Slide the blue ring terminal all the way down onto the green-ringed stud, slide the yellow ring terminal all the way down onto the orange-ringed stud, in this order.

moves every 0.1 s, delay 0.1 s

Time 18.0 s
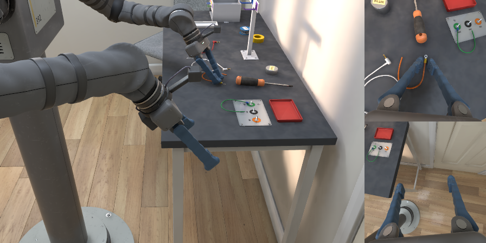C536 R509626402556581519533500406124e407557340 L534662538553581476459500409012e435619606

L500503499500500500500
hold
hold
hold
L500496498
L500489497
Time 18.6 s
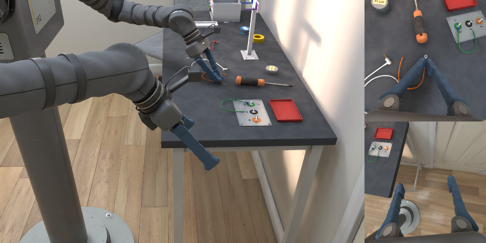C536 R509626402556581519533500406124e407557340 L534662538554581476459500409000e435619606

L500476496500499500500
L501463496500497500500e516477509
L502450495500491500500e528459514
L503440491500484500500e542437516
L504440484500480500500e552423509
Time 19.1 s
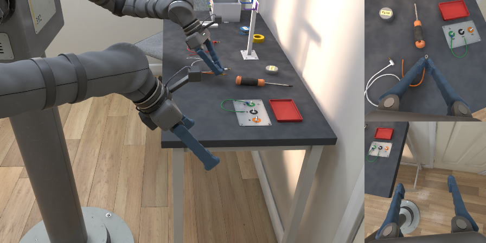C536 R509626402556581519533500406124e407557340 L534651537555581479464500407000e439613608

L505445477500478501500e558418496
L507458465500477501500e562419477
L509470453500476501500e565424456
L512482443500476501500e564433437
L513490438501476500500e558446422
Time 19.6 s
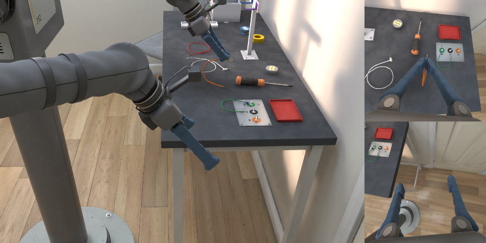C536 R509626402556581519533500406124e408557340 L536633524558581495493499400000e461584605

L514498436501475500500e550459412
L515505435501475500500e541466405
L517514436500475500500e531472400
L519522439500476500500e521479397
L522530444500476499500e511489397
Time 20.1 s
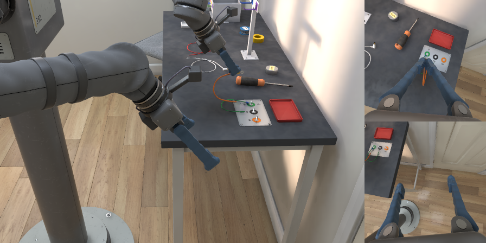C536 R509626402556581519533500406124e408557340 L542634499556582515526500403000e480567572

L524537449500478499500e501500398
L523540456500483499500e494510410
L520541463499490499500e489520428
L515536472
L510530480
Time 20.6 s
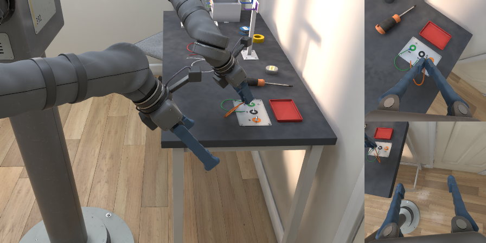C536 R509626402556581519533500406124e408557340 L551648481550581530549501413000e481567534

L506524488
L503518493
L502513496
L501509498
hold
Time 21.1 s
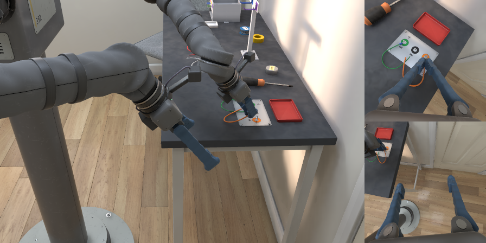C536 R509626402556581519533500406124e407557340 L553656477551581529549500413000e478574524

hold
hold
L501501500
L501502501
hold
L500503500
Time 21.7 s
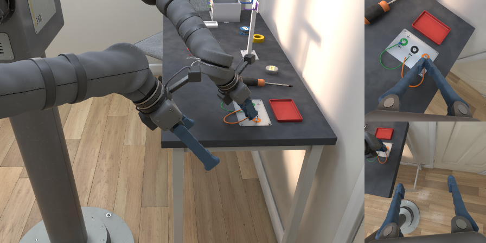C536 R509626402556581519533500406124e407557340 L553657477551581529549500413000e477575524

L500503500
L500504500
hold
L501503500
L501502499
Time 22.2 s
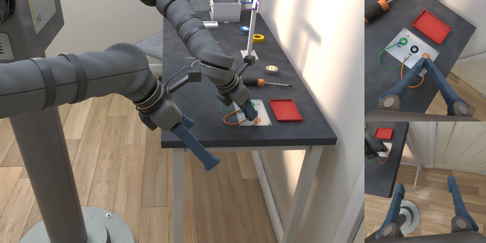C536 R509626402556581519533500406124e407557340 L553658477551581529549500413000e477576524

hold
L500501498
hold
L499502499
hold
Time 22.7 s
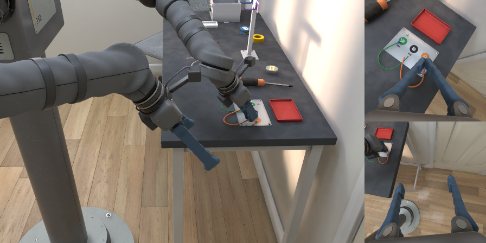C536 R509626402556581519533500406124e407557340 L553659476551581529549500413000e477577523

hold
hold
hold
hold
L500501500
L500502501
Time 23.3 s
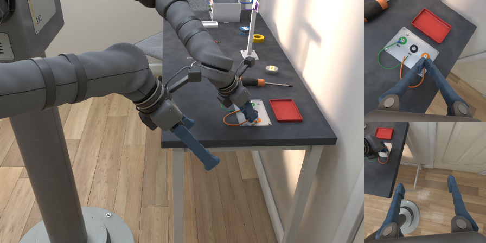C536 R509626402556581519533500406124e407557340 L553659476551581529549500413000e477577523

L500503501
L500504501
L500504500
L500504500
L500504500
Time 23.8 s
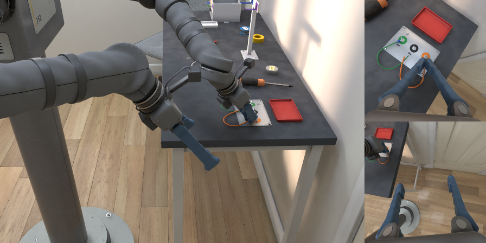C536 R509626402556581519533500406124e407557340 L553661477551581529549500413000e477578523

hold
hold
hold
hold
hold
L500500500500500500513
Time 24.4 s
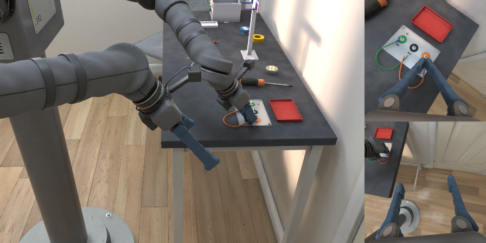C536 R509626402556581519533500406124e407557340 L553662477551581529549500413000e476578522

hold
hold
hold
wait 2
L500496500
L499489500
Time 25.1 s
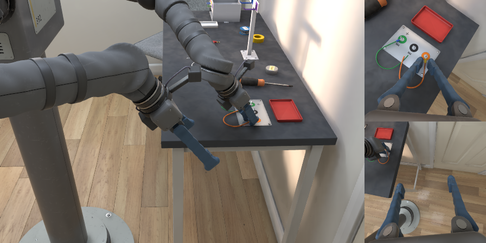C536 R509626402556581519533500406124e407557340 L553662477551581529549500413013e476578523

L497478501
L493467503
L486458507500500500540
L477453511500500500540
L468453515500500501540e510451534
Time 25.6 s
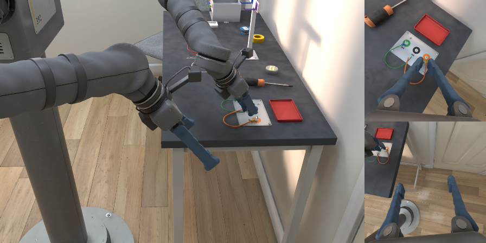C536 R509626402556581519533500406124e407557340 L551651478552581528549499413013e479571527

L460456518500500501540e507447533
L458463520501499501540
L459471520501499501540
L468481516501499501540
L480489510501499501540
